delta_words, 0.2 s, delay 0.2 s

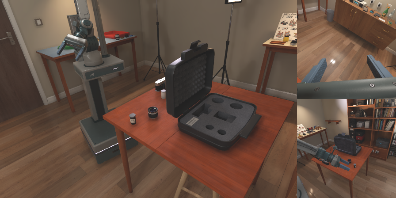R -441 243 953, -30 49 -82, -93 -34 14, 90. Base. Camera 1342, -3 49 87, 100 7 0

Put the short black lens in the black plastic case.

R right 66 down 12 near 9 tipaway 3 ccw 17 tipleft 6
